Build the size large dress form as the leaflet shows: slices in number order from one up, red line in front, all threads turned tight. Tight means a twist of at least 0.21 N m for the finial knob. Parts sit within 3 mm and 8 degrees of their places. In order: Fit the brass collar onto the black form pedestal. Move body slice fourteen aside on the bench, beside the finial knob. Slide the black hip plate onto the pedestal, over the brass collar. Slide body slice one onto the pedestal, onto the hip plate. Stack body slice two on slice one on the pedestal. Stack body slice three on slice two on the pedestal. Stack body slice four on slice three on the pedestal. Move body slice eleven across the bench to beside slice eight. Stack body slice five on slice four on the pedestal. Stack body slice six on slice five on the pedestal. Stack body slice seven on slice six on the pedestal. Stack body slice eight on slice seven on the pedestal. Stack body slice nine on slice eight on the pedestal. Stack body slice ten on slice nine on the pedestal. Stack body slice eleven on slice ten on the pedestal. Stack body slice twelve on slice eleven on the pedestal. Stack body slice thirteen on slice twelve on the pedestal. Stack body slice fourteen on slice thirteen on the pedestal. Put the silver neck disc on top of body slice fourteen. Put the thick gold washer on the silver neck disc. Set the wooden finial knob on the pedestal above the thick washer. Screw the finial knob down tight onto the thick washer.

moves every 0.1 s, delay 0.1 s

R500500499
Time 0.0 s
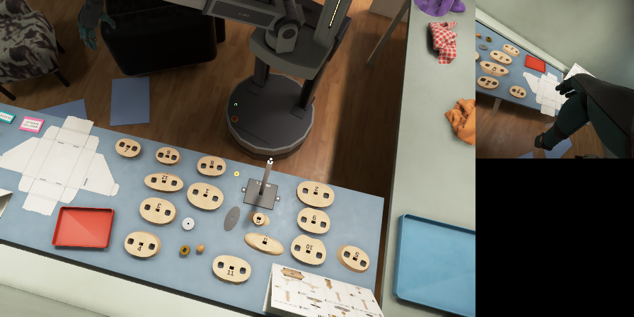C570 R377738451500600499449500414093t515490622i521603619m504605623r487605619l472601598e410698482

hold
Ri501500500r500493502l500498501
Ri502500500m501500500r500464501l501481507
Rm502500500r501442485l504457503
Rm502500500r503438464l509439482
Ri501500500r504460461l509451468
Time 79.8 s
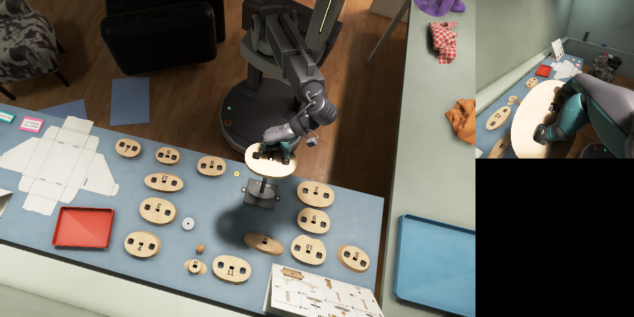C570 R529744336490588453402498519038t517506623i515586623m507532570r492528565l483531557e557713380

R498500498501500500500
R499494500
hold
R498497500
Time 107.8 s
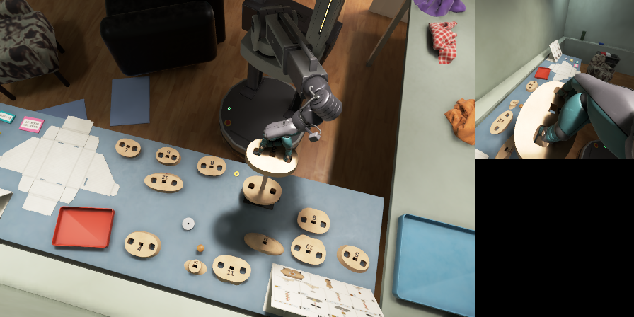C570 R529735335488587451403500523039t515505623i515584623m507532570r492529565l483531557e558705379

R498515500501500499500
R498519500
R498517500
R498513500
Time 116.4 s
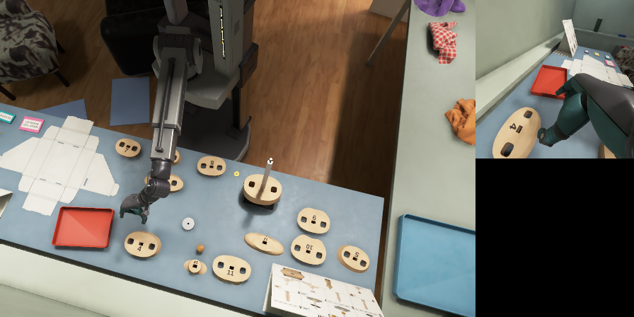C570 R397826298488586451403500523049t515501622i515594621m507536587r491532578l482532571e431779346

R506537470
R506534473
R505528477
R503522483
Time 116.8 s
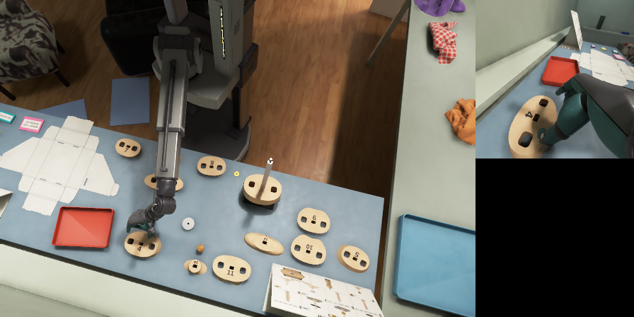C570 R400842286488586451403500523049t515501622i515594621m507536587r491532578l482532571e433793333

R502516489
R501508495
R500503498
hold
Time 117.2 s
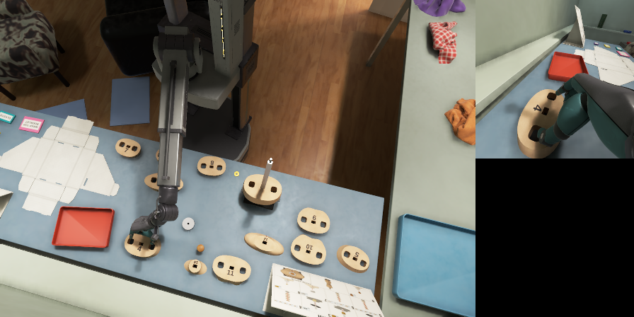C570 R401848281488586451403500523049t515501622i515594621m507536587r491532578l482532571e434800327

hold
hold
R496506499
R494512498
R494516497
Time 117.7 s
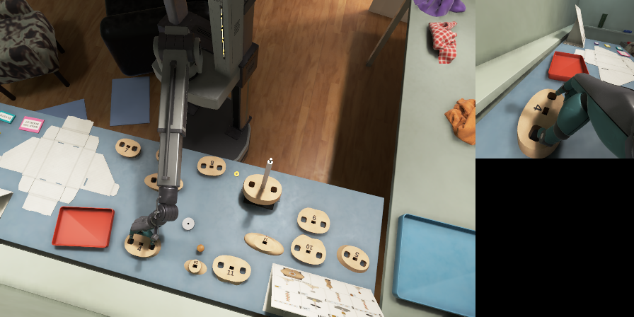C570 R401849281488586451403500523049t515501622i515594621m507536587r491532578l482532571e434801327

R495517495500499500500
R495515494
R496512495t499502500i500498500
R498509495t499505500i500495501
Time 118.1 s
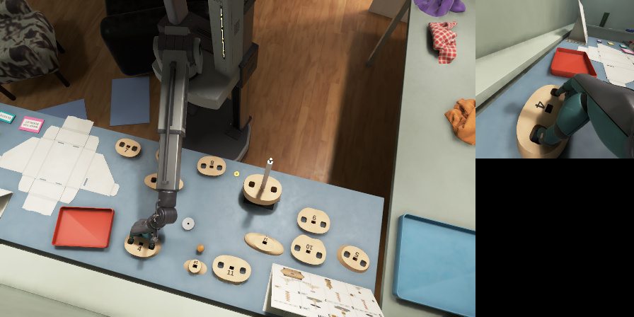C570 R399855279489586451402500522049t516501622i515594621m507536587r491532578l482532571e432807325

R498507496t499508500i500492501
R499505497t499511500i500493501
Rt499500500i500492501
Rt499505500i500488501l501500500
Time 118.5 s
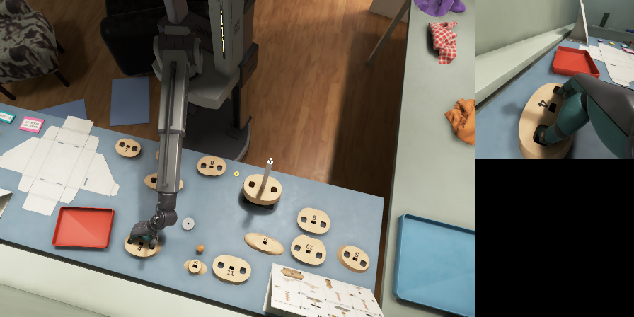C570 R398857278488587452403499522043t516504622i515588622m507536587r491532578l482532571e432809323

R498505498t500518499i502475499m500498496r500499496l501499497
Rt501531496i503464496r500499496l502499496
Rt501535495i503463495m500498496r500499496
Rm500498496r500499496l502500496
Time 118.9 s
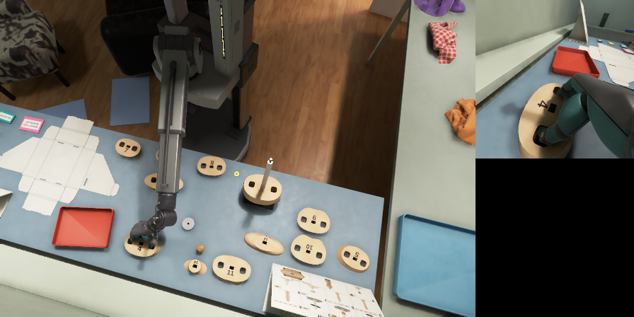C570 R398858278488587452403499523041t516504622i516583623m507535584r491531576l482531568e432809323

Ri503466495m500498496r500499496l501499496
R500504498t501534495m500499496r500499496
R500498498m500499496r500499496l501499496
R501490498m500499496r500499496l501500496
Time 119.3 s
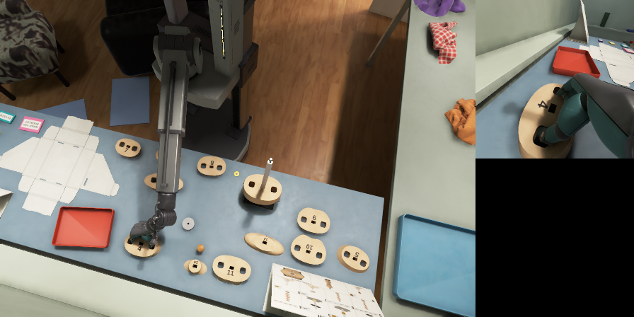C570 R398857278489587451402500522039t516504622i515583623m507533579r491530572l483530563e432809323

R502476500500498500500m500499496r500499496
R506465503500495500500m500499496r500499496l500500498
R518463507500489500500m500500496r500500496l500501498
R530467510500484500500
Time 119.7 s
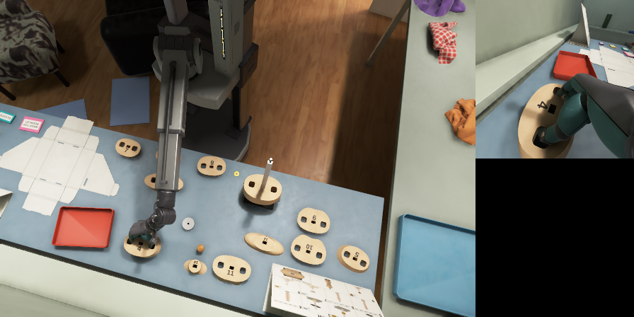C570 R400849278491587451402500519039t515503623i515582623m507532574r492528568l484530559e432801325

R534470511500481500500m500500497r500500496
R533474511500480500500
R531476510500480499500
R529478510500481499500
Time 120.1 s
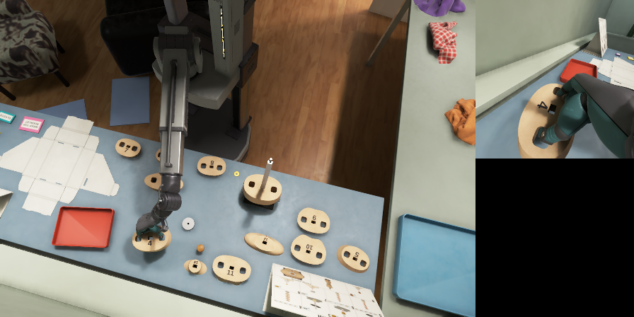C570 R414835282503587451400500492039t515503623i515582623m507532571r492528565l483531557e439789337

R528478509499480500500
R526479508499480500500
R525479507500480499500
R524479507500481499500
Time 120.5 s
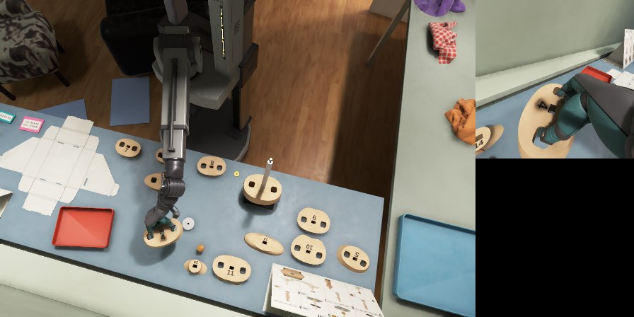C570 R427826287518587453407499464039t515503623i515582623m507532570r492528565l483531557e442781348

R524479507500480499500
R523479507500480500500
R522480506500480500500
R522480505500480499500t503535494m500501499r500501498
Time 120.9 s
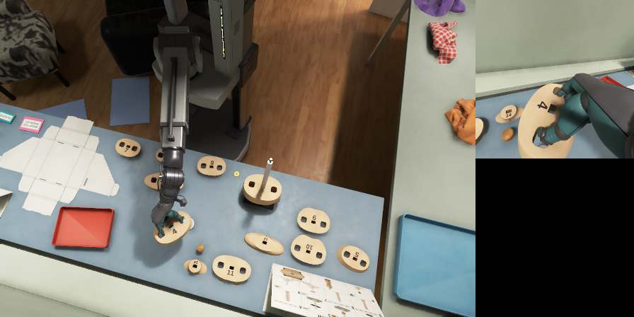C570 R438817290530587460421500439039t515503623i515582623m507532570r492528565l483531557e442773355

R522480505500480499500
R521480505500480499500
R521481505501480499500
R520480505501480499500
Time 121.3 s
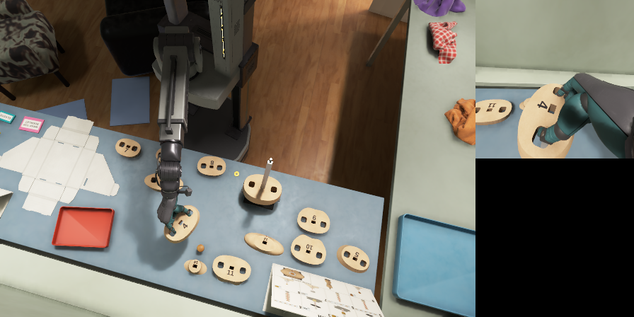C570 R449808293540587471442499419039t516503623i515582623m507533570r492529564l483531557e441767357

R520480505500480499500
R521480504500480499500
R521480504500481499500
R521480504500480499500
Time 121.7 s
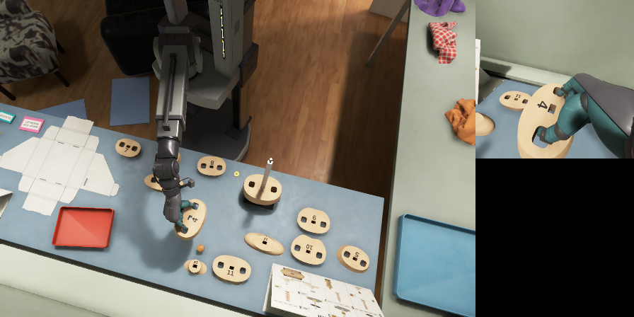C570 R459800296547587484468500405039t516503623i515582623m507533570r492529564l483531557e440760357

R520481504501480499500
R521480504501480499500
R521480504501480499500
R522480504501480499500
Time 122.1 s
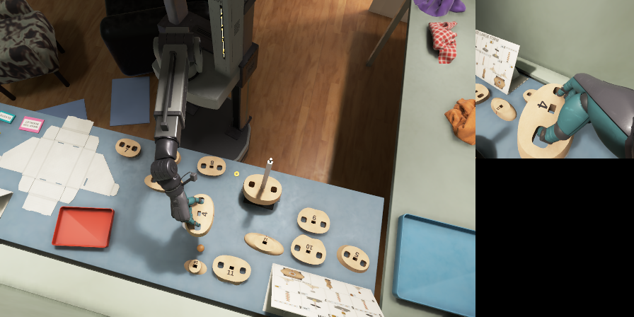C570 R469792299549587498496500400039t516503623i515582623m507533570r492529564l483531557e440753353

R522480503500480499500
R523479503500480499500
R523480504501480499500
R524480504501480499500
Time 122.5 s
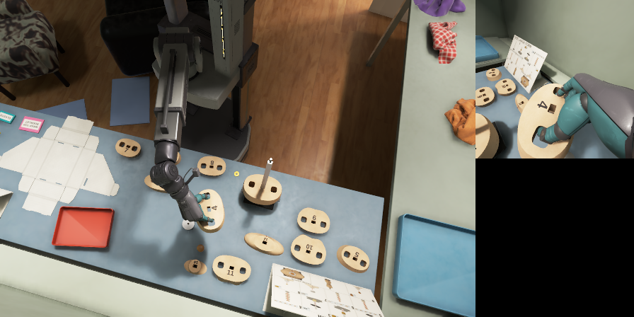C570 R479783301548587512525500403039t516503623i515582623m507533570r492529564l483531557e443745346

R524480504501480499500
R525480504501480499500
R526479505501480499500
R527479505501481500500
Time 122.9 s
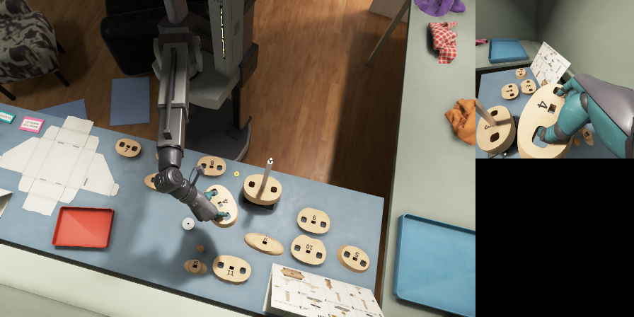C570 R490775304542587526552500415039t516503623i515582623m507533570r492529564l483531557e448738338

R528479505501481500500
R529479505501480499500
R529479506501480499500
R531477507500480499500
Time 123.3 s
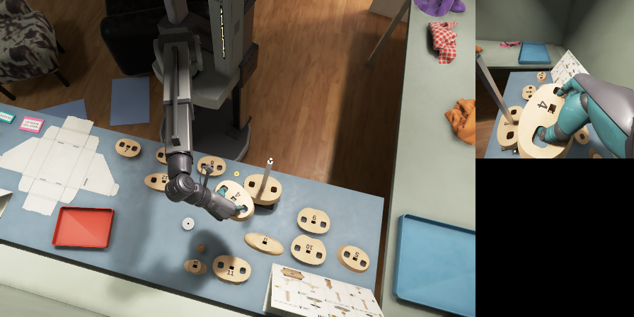C570 R502766307533587537574501433039t516503623i515582623m507533570r492529564l483531557e458730329

R533475508500481499500
R533475508501481500500
R532474509501482500500
R529473509501484499500
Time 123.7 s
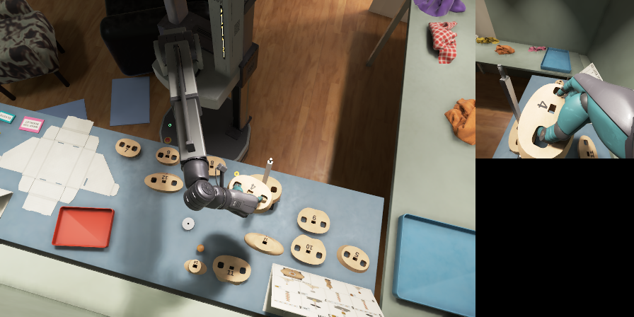C570 R516756311521587545591501457039t516503623i515582623m507533570r492529564l483531557e472721321

R520475508501487499500
R512480506500491500500
R505487504500496500500
Rt501534494
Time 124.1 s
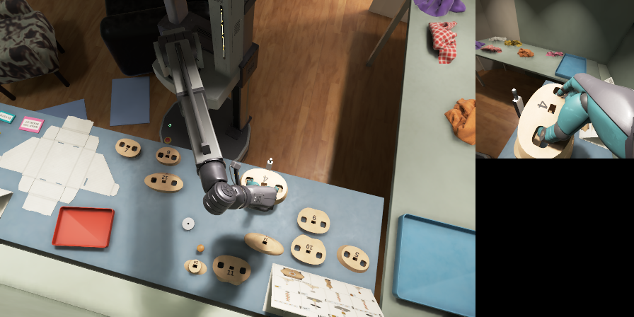C570 R525746315511587548597501476039t516503623i515582623m507533570r492529564l483531557e483712317

hold
R498499499
hold
hold
R498500500
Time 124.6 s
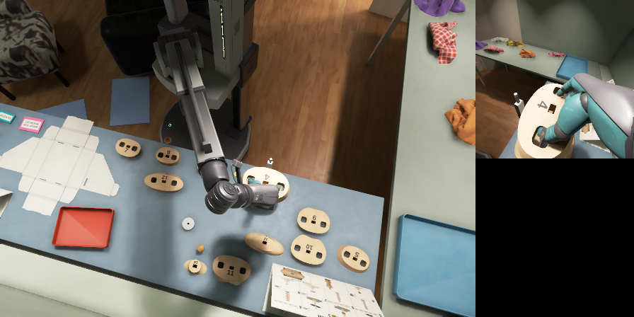C570 R526744315511587549597501477039t516503623i515582623m507533570r492529564l483531557e484711317

R498500500500499500500
hold
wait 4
R498498499
hold
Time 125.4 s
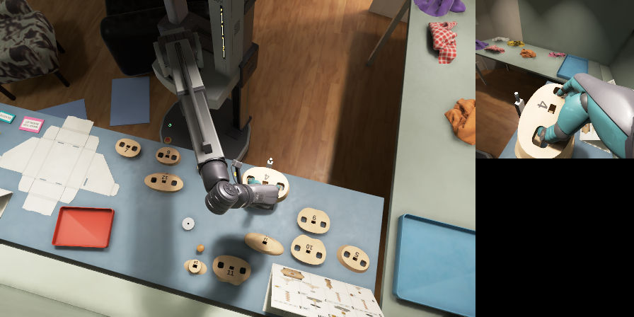C570 R526745315511587549597501478039t516503623i515582623m507533570r492529564l483531557e484711317

R498499500
hold
hold
R498492499
R498484500
